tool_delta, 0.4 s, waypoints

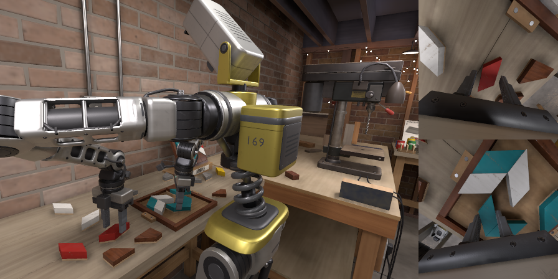R -98 404 748, -12 99 -3, -23 0 97, 33. L -271 401 592, 0 100 0, 94 0 -34, 51. Base. Camera 439, 1 20 98, 100 -4 0

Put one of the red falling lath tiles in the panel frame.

R500500500500499500515 L500500500500500500478 B500500500
